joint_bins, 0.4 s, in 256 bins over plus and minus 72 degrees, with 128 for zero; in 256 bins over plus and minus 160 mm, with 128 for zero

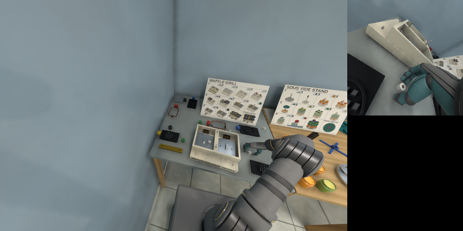R joints 36 54 -7 75 42 72 -131, 460 -219 14, 0 0 -100, 36 93 0, 34, tips 13 16 104, 20 63 106, 5 62 105. Torso joints 580. Base. Camera 19 175 694, 69 15 -71, 21 -98 0

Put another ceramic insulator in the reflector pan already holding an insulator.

128 128 128 128 128 128 128 69 128 132 128 128 121 127 128 123 128 128 128 128 128
